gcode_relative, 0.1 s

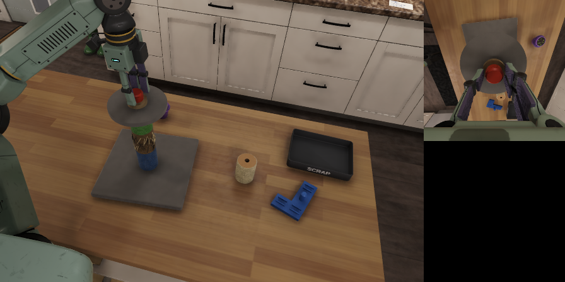R 657 -79 307, 3 -4 -100, 99 -12 4, 41. Base. Camera 82 -333 806, 67 7 -74, 14 -99 4

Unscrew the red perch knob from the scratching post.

G91 G1 X0.0 Y0.0 Z0.0 A0.5 B-0.4 C-12.7 S43.1
